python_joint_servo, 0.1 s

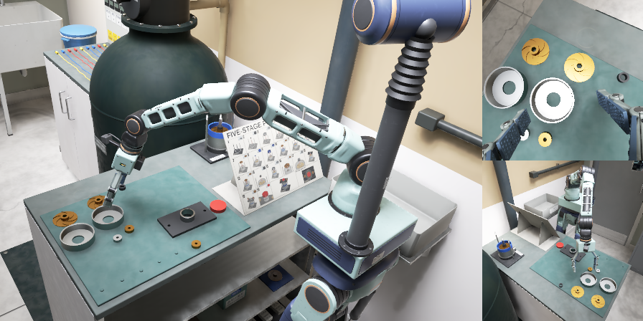R joints -48 60 -16 63 24 40 -20, 591 479 110, 24 25 -94, 72 -70 0, 114. Torso joints 447. Base. Camera -464 913 974, 62 -57 -55, -64 -77 8
arm.servo_j([-0.834, 1.046, -0.279, 1.096, 0.416, 0.701, -0.341])
arm.gripper.move(0.114)
torso.move(0.447)
base.move(0.000, 0.000, 0.000)

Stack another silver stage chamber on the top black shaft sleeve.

arm.servo_j([-0.855, 1.118, -0.267, 1.022, 0.412, 0.689, -0.320])
